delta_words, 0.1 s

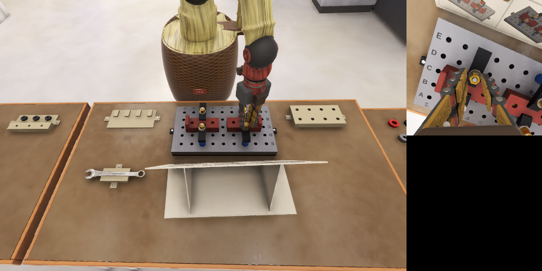R 133 599 491, 0 100 0, -91 0 -41, 25. Base. Camera 709, -3 81 59, 100 4 0

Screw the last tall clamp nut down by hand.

R near 1 ccw 29 B500500500
